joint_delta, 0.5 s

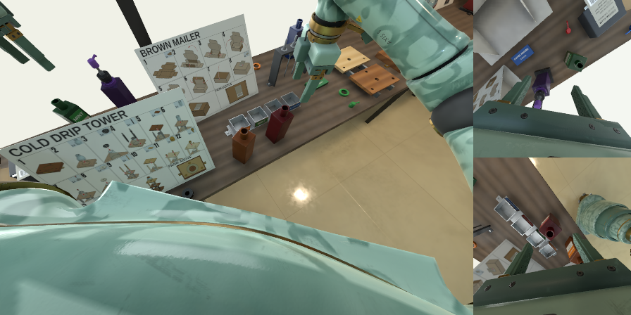R joints 85 17 -66 83 131 -141 11, 515 -77 264, 0 0 -100, -96 -28 1, 80. L joints 94 84 -70 78 138 -137 38, 390 607 313, -1 -1 -100, 12 99 -1, 80. Torso joints 353. Base. Camera 121 14 568, 42 10 -90, 22 -97 0

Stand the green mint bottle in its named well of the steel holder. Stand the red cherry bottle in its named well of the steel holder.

R401455543471368516132500 L396489488313359715169500 B500500500
